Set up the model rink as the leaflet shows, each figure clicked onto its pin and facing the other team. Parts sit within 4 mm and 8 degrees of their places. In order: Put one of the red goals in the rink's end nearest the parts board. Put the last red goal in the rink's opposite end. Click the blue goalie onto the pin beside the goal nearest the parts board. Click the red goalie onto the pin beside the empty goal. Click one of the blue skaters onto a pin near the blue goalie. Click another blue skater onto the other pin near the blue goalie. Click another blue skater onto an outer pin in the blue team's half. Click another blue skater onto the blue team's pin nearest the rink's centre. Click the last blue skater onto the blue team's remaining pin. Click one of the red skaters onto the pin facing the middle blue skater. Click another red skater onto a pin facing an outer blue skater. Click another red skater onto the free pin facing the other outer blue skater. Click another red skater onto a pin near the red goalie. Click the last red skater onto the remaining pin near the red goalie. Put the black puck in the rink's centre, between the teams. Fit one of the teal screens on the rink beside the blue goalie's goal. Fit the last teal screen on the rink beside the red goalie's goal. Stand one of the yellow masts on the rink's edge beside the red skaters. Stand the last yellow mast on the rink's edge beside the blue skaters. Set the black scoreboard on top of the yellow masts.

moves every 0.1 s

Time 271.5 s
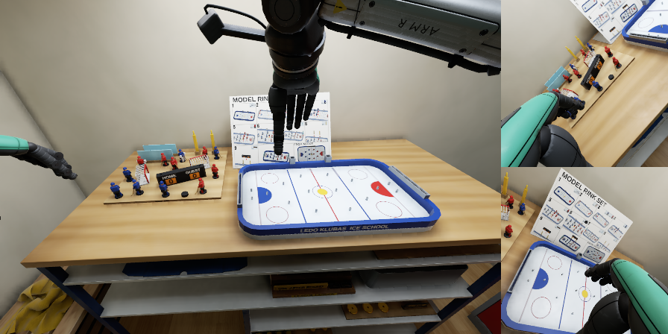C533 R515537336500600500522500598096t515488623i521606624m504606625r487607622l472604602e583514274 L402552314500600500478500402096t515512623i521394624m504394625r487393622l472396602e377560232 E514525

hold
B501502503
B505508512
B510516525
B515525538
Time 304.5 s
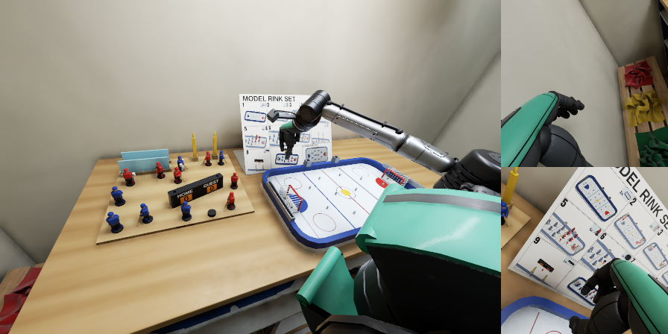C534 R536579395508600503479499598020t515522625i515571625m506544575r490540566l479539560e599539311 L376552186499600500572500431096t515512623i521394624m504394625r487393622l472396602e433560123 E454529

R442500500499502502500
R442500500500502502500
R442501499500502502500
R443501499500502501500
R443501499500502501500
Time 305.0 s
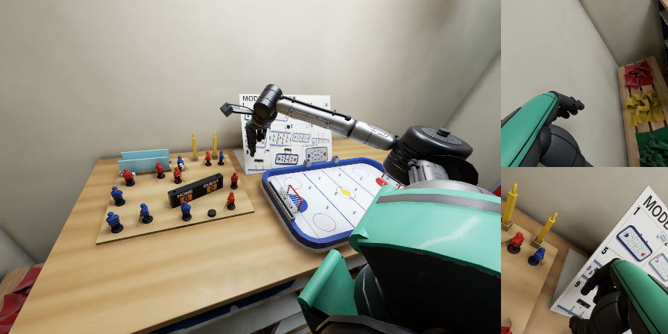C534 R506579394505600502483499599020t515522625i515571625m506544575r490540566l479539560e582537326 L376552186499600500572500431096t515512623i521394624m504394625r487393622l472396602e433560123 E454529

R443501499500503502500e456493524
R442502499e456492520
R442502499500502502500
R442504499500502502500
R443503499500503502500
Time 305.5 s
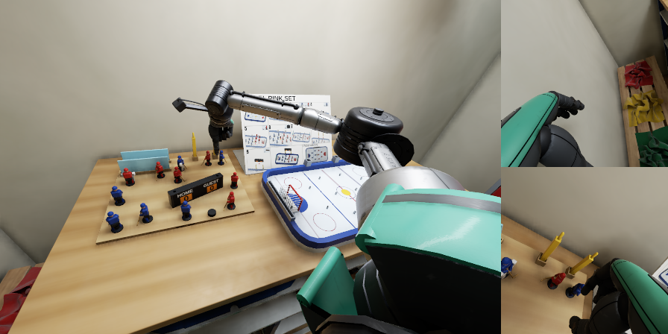C534 R477580393503600501487500599020t515522625i515571625m506544575r490540566l479539560e559534336 L376551186499600500572500431096t515512623i521394624m504394625r487393622l472396602e433560123 E454529

R443505499500502502500
R445506499500502502500
R449508499
R459510499501502501500
R472512499
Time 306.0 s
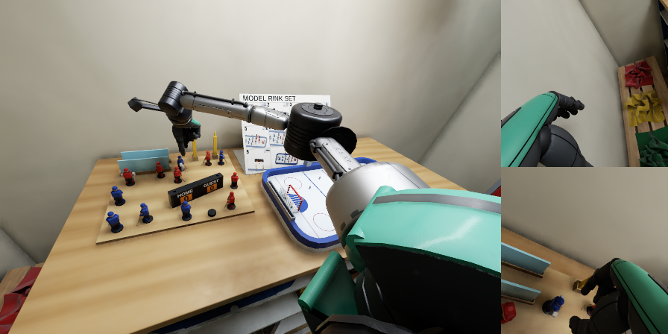C534 R450584392501600500491500600020t515522625i515571625m506544575r490540566l479539560e533535337 L376551186499600500572500431096t515512623i521394624m504394625r487393622l472396602e433560123 E454529

R484509500500501501500
R494505500500500501500e493499499
hold
hold
hold
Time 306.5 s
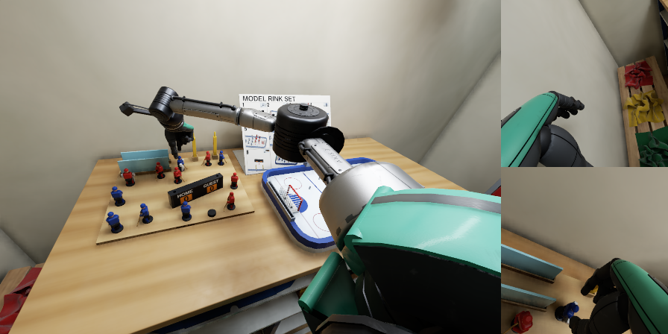C534 R446586392500600500491500600020t515522625i515571625m506544575r490540566l479539560e528536337 L376552186499600500572500431096t515512623i521394624m504394625r487393622l472396602e433560123 E454529

hold
R500509501
R500518501
R500521500
R500515500
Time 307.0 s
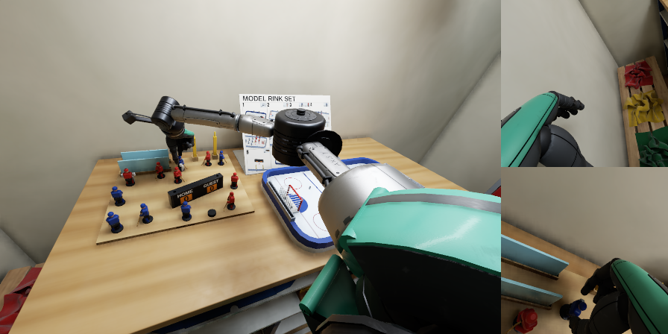C534 R446593393500600500491500600020t515522625i515571625m506544575r490540566l479539560e528538337 L376552186499600500572500431096t515512623i521394624m504394625r487393622l472396602e433560123 E454529

R500508500
hold
hold
hold
R500501500500501500500t500506500i500496500
R500501499501502500500
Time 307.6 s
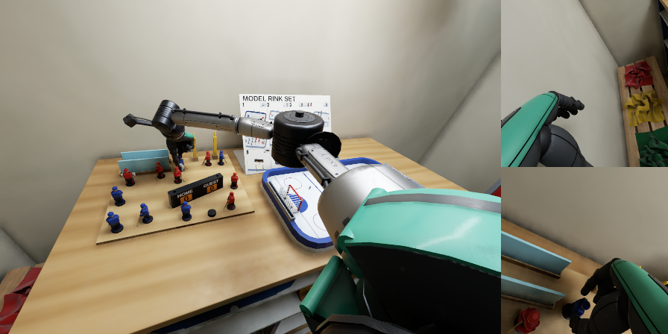C534 R445594393500600500492500600017t515525625i516569625m506544575r490540566l479539560e528539337 L376552186499600500572500431096t515512623i521394624m504394625r487393622l472396602e433560123 E454529

R500501499t500506500i500496500
Rt500505500i500496500
Rt500505500i500496500
Rt500505500i500496500
Rt500501500i499500500
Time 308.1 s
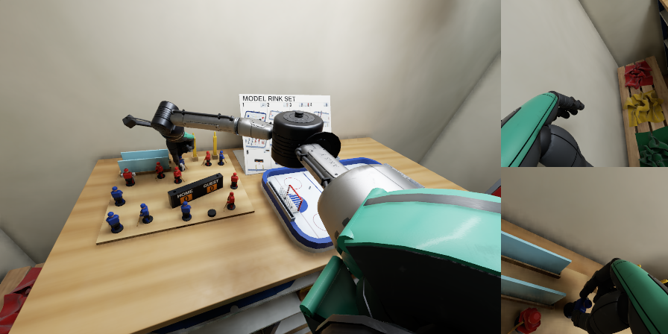C534 R445595392500600501493499600009t515531625i515565626m506544575r490540566l479539560e528539337 L376552186499600500572500431096t515512623i521394624m504394625r487393622l472396602e433560123 E454529

Rt500506498i500494498m500500499r500500499l500500499
R500499500t501512496i502488496m500500497r500500497l501500497
R501496500t501516495i502484495
R502489500m500500497r500500497l501501497
R505481499m500500497r500500497l501500497
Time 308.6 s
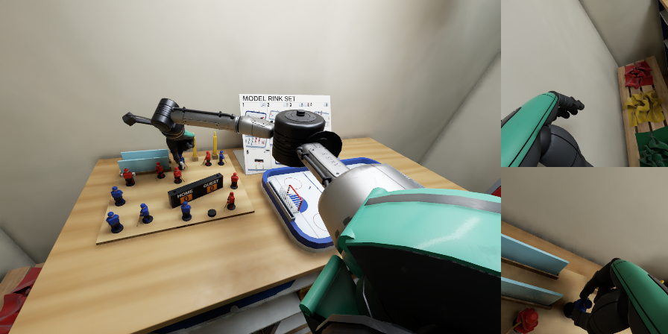C534 R446592392500600501493499600007t515532624i515564625m506544571r490540563l479539556e528539337 L376552186499600500572500431096t515512623i521394624m504394625r487393622l472396602e433560123 E454529

R514472495500499500500m500500497r500500497
R525467492499498500500m500500497r500500497l500500498e531484503
R537469489499497500500
R545475486500497500500m500500497r500500497l500500498
R551482484500497499500
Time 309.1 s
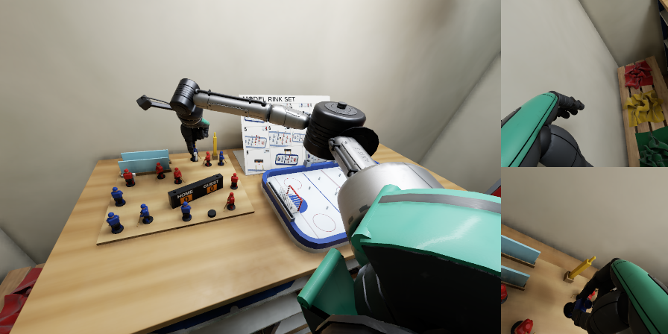C534 R462578387499600502489498599007t515532624i515563625m507544567r491540559l479539553e545534338 L376552187499600500572500431096t515512623i521394624m504394625r487393622l472396602e433560123 E454529

R552486484499496499500m500500497r500501498l500501498
R553490484499496500500
R554494483499496500500m500500497r499501499
R554496482499496500500
R554497483499496499500m500501498r499501499l500501499
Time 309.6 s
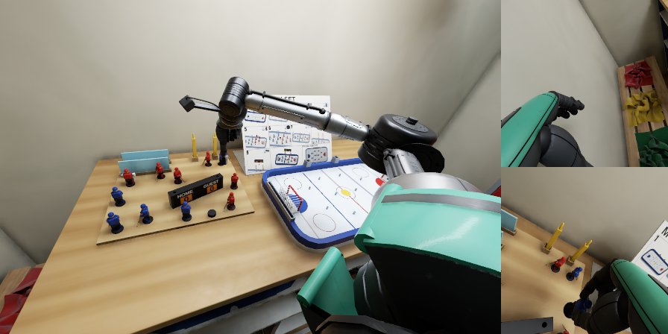C534 R489574379499600501482498598007t515532624i515564625m507544563r490541557l479540552e573535331 L376552187500600500572500431096t515512623i521394624m504394625r487393622l472396602e433560123 E454529

R554499483499496499500
R554500483499496499500
R554500483499496500500r500502499l500501500e546509461
R554500483500496500500e543511457
R554500483500496500500e539513452
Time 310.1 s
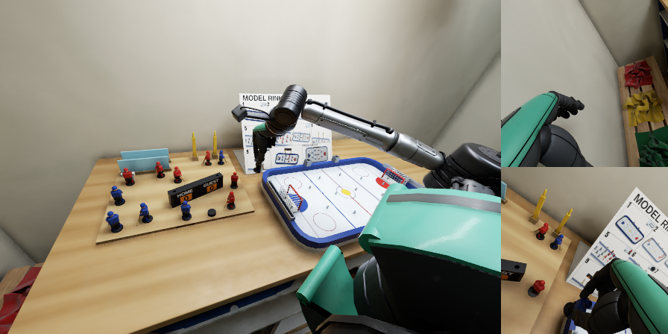C534 R517574371499600502475498597008t515532624i515564625m507545563r490543556l478542551e598539313 L376551186500600500572500431096t515512623i521394624m504394625r487393622l472396602e433560123 E454529

R553500483500496500500e533512450
R554502483499496499500e529515448
R554501484499496499500
R554501484499496500500
R551505484499496500500
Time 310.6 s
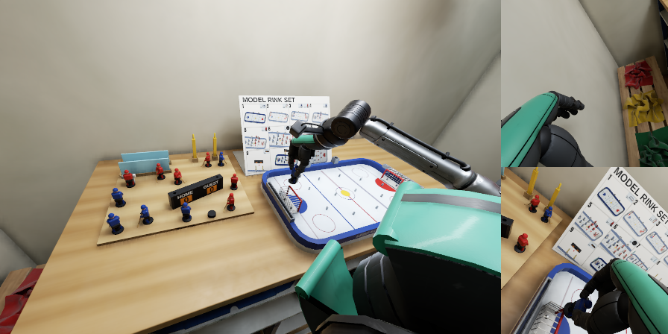C534 R544576363499600501469499595008t515532624i515564625m507545562r490543556l478542551e612547286 L375552187499600500572500431096t515512623i521394624m504394625r487393622l472396602e433560123 E454529

R537515488e507511459
R521526493500498499500
R508529498
R502523500
R500514500
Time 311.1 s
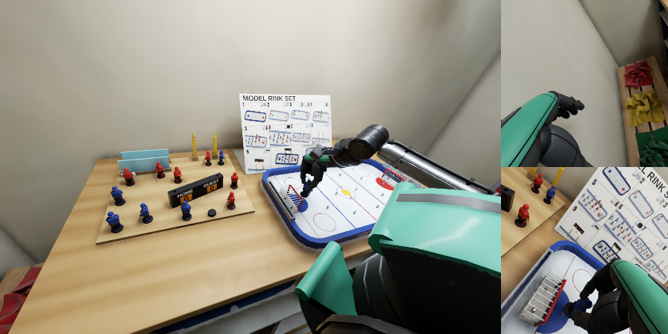C534 R552586360500600501466499594008t515532624i515564625m507545563r490543556l478542551e615549272 L376551186499600500572500431096t515512623i521394624m504394625r487393622l472396602e433560123 E454529

hold
hold
hold
R499500499
R499502498500501499500
R499504498
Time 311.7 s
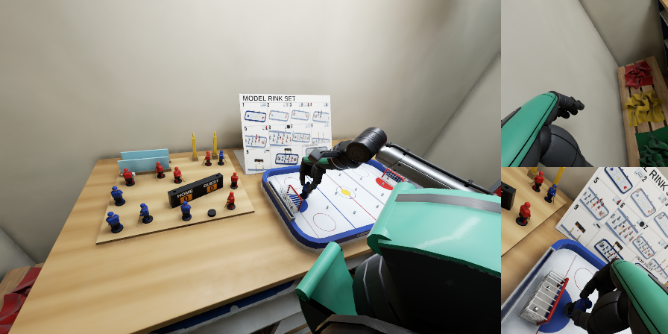C534 R552587360500600501467499594008t515532624i515564625m507545562r490543556l478542551e615548272 L376551186499600500572500431096t515512623i521394624m504394625r487393622l472396602e433560123 E454529

R499506499
R500507500
R500507500
R500505500
Re500505499
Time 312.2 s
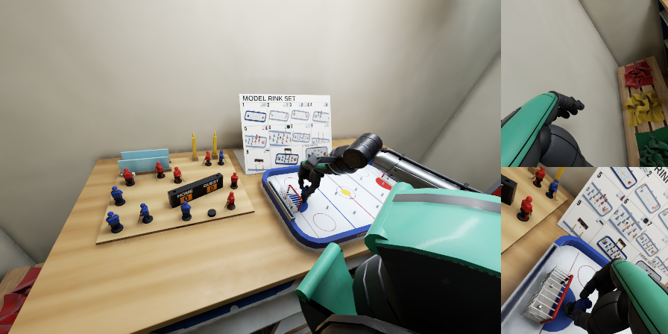C534 R551590359501600501467499594008t515532624i515564625m507545562r490543556l478542551e615548271 L376551186499600500572500431096t515512623i521394624m504394625r487393622l472396602e433560123 E454529

hold
hold
R501503499
R500505500
R500508500
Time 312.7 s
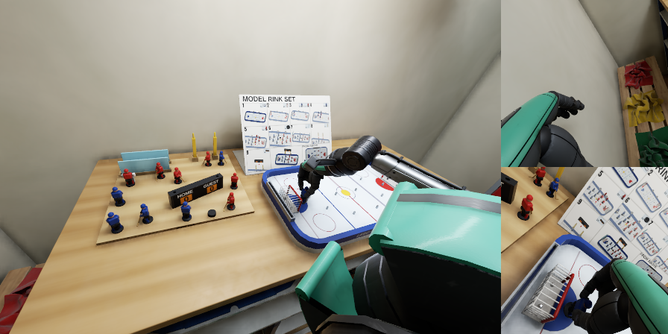C534 R551592359501600501467499594008t515532624i515564625m507545562r490543556l478542551e615550271 L376552187499600500572500431096t515512623i521394624m504394625r487393622l472396602e433560123 E454529

R500510500
R501509499
R500507500
R500502500
R500497500
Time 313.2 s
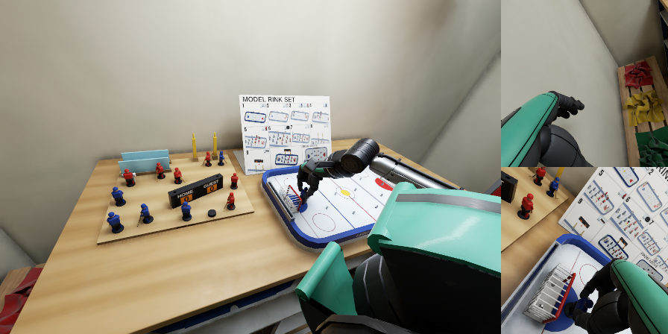C534 R551592360501600502467499594007t515533624i515564625m507545562r490543556l478542551e615549272 L376552187499600500572500431096t515512623i521394624m504394625r487393622l472396602e433560124 E454529

R500497500
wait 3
R500499500t501511497i502489497
Rt500504499i500496499
R500500500t500499500i500501500
Rt500499500i500501500
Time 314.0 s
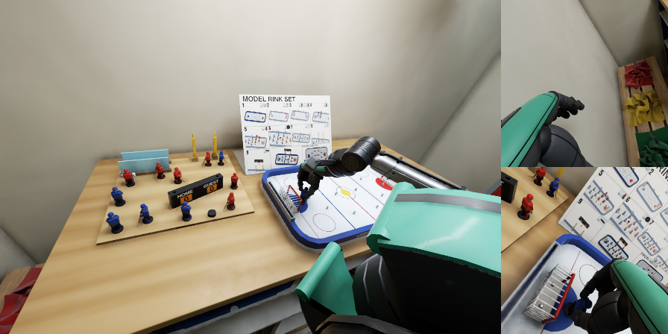C534 R551592360501600501467499594010t515531625i515565625m507545562r490543556l478542551e615549271 L376552187499600500572500431096t515512623i521394624m504394625r487393622l472396602e433560123 E454529

Rt500498500i500502500
R500498500t500498500i500502500
R500489500t500496500i500504500
R497479500t500495500i500503500m500499502r500499501l500499501
R483478501i500501500m500499505r500500503l500500503e498501517
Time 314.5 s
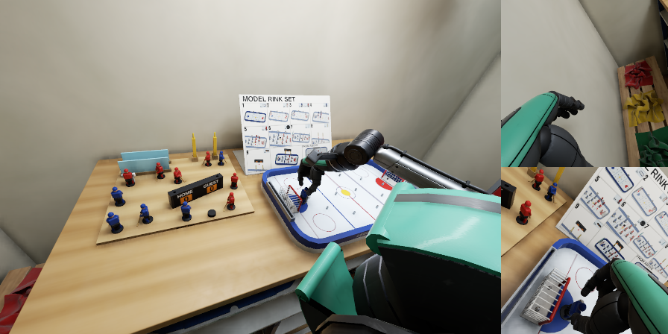C534 R551587360501600501467499594016t514526625i515569625m507545564r490543556l478542551e615548272 L376552187499600500572500431096t515512623i521394624m504394625r487393622l472396602e433560123 E454529

R467482502m500499506r500499504l500499504
R453489504501500501500m500500506r500497505l501498506
R446494504m500500503r500498506
R443497504502500501500m500500502r500500504l501499502
R443498504m500500502r500500503l500500502
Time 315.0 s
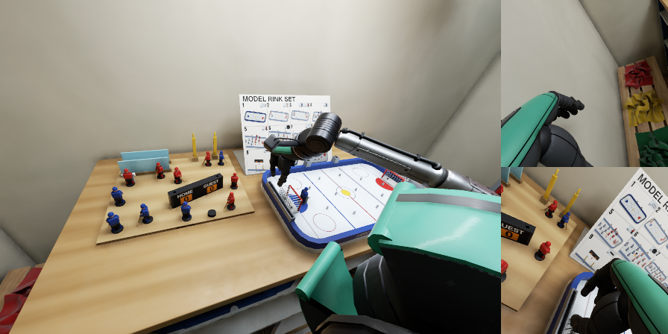C534 R526582361500600503467497594017t514525624i515569625m507544570r490541564l478540558e610545293 L376552187499600500572500431096t515512623i521394624m504394625r487393622l472396602e433560123 E454529

R443498504501501501500r500500502
R443498504501501501500m500500502
R443499504502500501500m499500502
R443500504502500501500l501499501
R443500503m500500502r500499501
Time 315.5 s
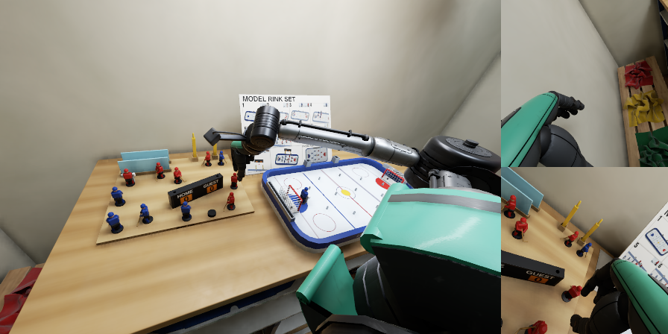C534 R496582363499600505468495595017t514525624i515569625m506544573r490541566l478539560e592539319 L376552187499600500572500431096t515512623i521394624m504394625r487393622l472396602e433560123 E454529

R443499503502500501500
R444499504e449489532
R443500504502500501500e447488527
R443499504
R443500503
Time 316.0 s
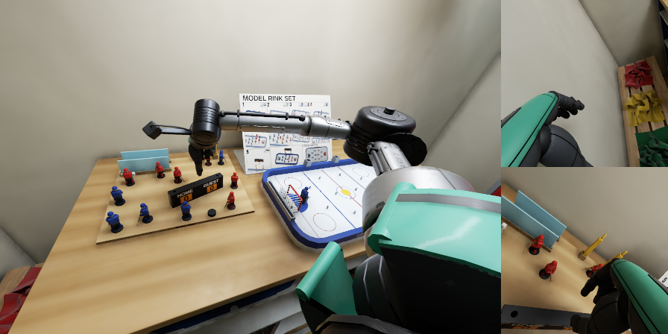C534 R468581365498600507468493595017t514525624i515569625m507544574r490540566l479539560e565533334 L376551186499600500572500431096t515512623i521394624m504394625r487393622l472396602e433560123 E454529

R444500503501501501500
R444501503502501501500
R444502504502500501500
R444502504502500502500e445497499
R444503504
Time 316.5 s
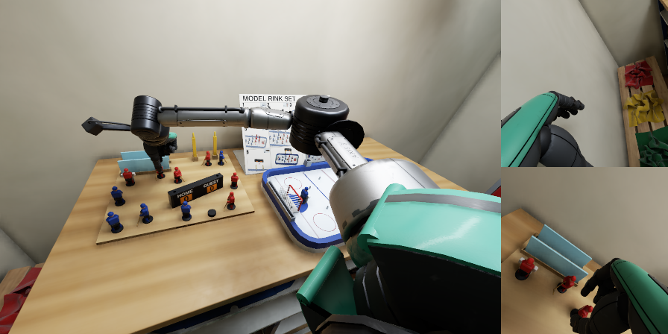C534 R439582366497600509470491595017t514525624i515569625m507544574r490540566l479539560e537532338 L376552186499600500572500431096t515512623i521394624m504394625r487393622l472396602e433560123 E454529

R445503504502500501500
R448506504
R454507504502500501500
R465509503
R477509502
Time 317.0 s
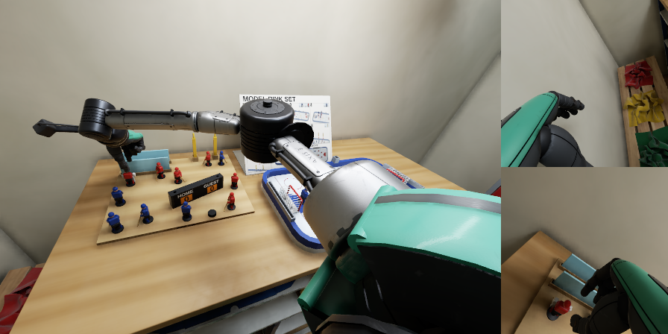C534 R416586368497599511470489595017t514525624i515569625m507544574r490540566l479539560e512534331 L376552187499600500572500431096t515512623i521394624m504394625r487393622l472396602e433560123 E454529

R489506502
R497503501
hold
hold
hold
hold
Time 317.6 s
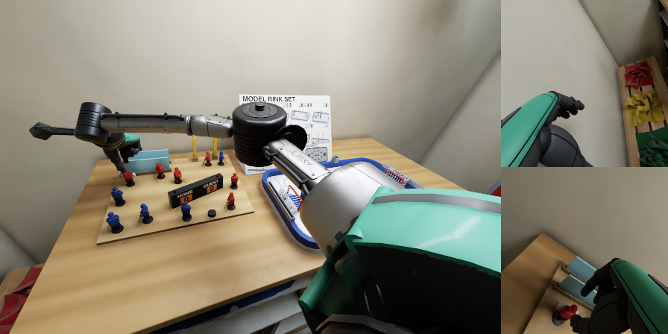C534 R414587368496599511470488595017t514525624i515569625m507544574r490540566l479539560e509536330 L376552187499600500572500431096t515512623i521394624m504394625r487393622l472396602e433560123 E454529

R501509500
R501518500
R501521500
R500515500e500504500
R501508499e501500500
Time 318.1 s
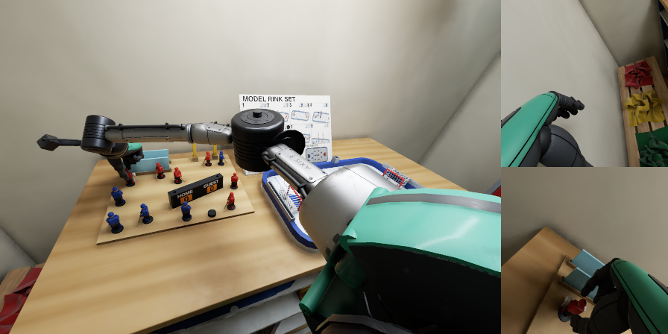C534 R414594368496599511470488595017t514525624i515569625m507544574r490540566l479539560e509538330 L376552186499600500572500431096t515512623i521394624m504394625r487393622l472396602e433560123 E454529

hold
hold
hold
hold
hold
R499501500t501506500i500496500
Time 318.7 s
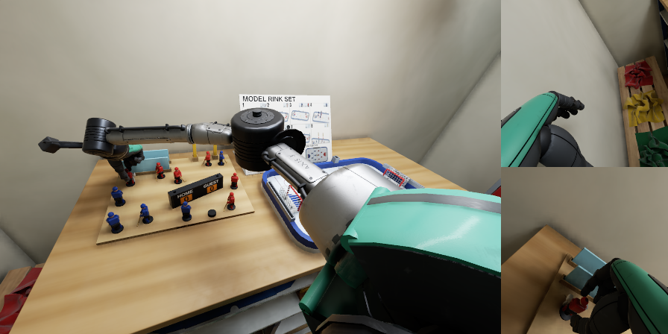C534 R414595368496599511470488595017t514525624i515569625m507544574r490540566l479539560e509538330 L376552187499600500572500431096t515512623i521394624m504394625r487393622l472396602e433560123 E454529

hold
R500501500i500495500
Rt500505500i500495500
Ri500495500
R500500500t500504500i501495500
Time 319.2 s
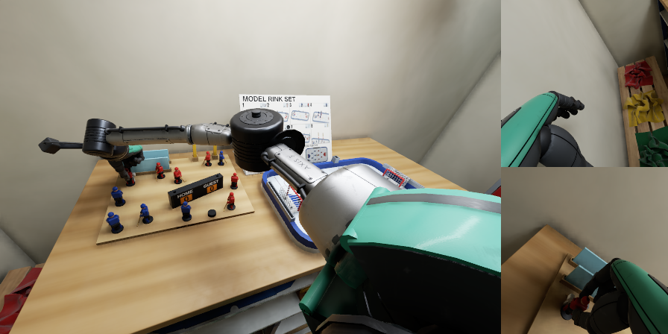C534 R414595368496599511470488595005t515533625i515562625m507544574r490540566l479539560e508539330 L376552187499600500572500431096t515512623i521394624m504394625r487393622l472396602e433560123 E454529

Rt500505500i501495500
Rt500501500i500499500
R500498500t500505498i500495498m500500499r500500499l500501499
R500496500t501510496i501490496m500500497r500500497l501500497
R501488501t501513495i502487495
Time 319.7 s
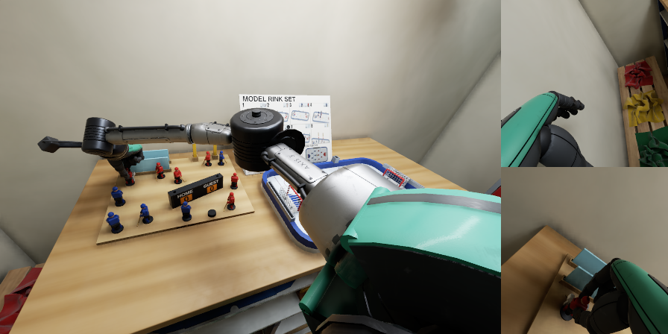C534 R414594368496599511470488595002t515534624i516559625m507544572r490540565l479539558e508538330 L376552187499600500572500431096t515512623i521394624m504394625r487393622l472396602e433560123 E454529

R504480501500498500500i502489496m500500497r500500497l501500497
R511468503500494500500i502489496m500500497r500500497l501500497
R521461506500488500500m500500497r500500497
R535462510500481500500m500500497r500500497l500500498e553483517
R546470513500474500500m500500497r500500497l500500498e568487516
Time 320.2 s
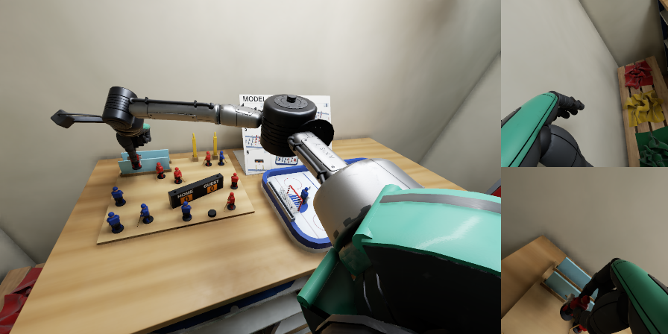C534 R424578371494599511451488586002t515535624i516559625m507544568r490540560l479539554e522532335 L376552187500600500572500431096t515512623i521394624m504394625r487393622l472396602e433560123 E454529

R554481515500470500500
R557490516499468500500m500500497r500501498l500501498
R559497516499467499500
R559502517499466499500m500500497r500501498
R558509516500467500500
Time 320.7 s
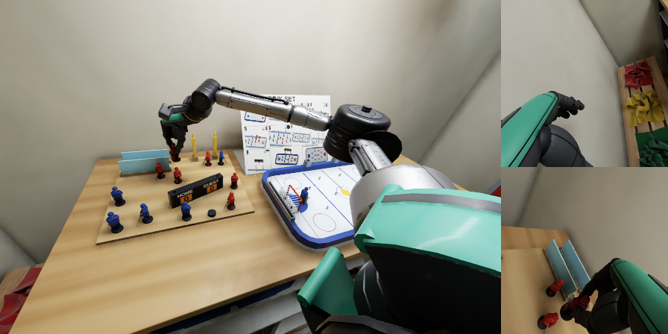C534 R452575379490599506412488547002t515535624i516559625m507544564r490540557l479540552e556534337 L376552186499600500572500431096t515512623i521394624m504394625r487393622l472396602e433560123 E454529

R555516516500468500500m500501498r499501499l500501499
R546525514500473500500
R535531511499479500500
R521532506499488500500r500502499l500501499
R510526503500494500500
